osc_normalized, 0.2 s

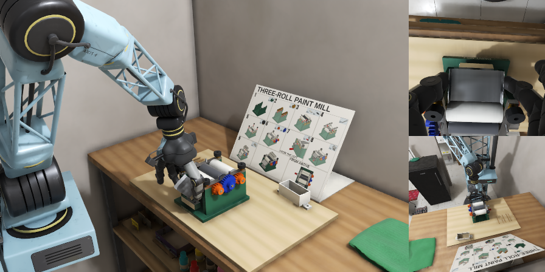R 461 -13 109, 14 4 -99, -21 98 1, 77, tips 0 -52 176, 30 95 176, 0 49 178, -30 95 176. Base. Camera 84 -971 720, 39 83 -41, 89 -45 -6

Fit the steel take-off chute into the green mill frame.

[0.000, 0.000, 0.000, 0.000, 0.000, 0.000, 0.18, 0.000, 0.000, 0.000, 0.000, 0.000, 0.000, 0.000, 0.000, 0.000, 0.000, 0.000, 0.000, 0.000, 0.000, 0.000]
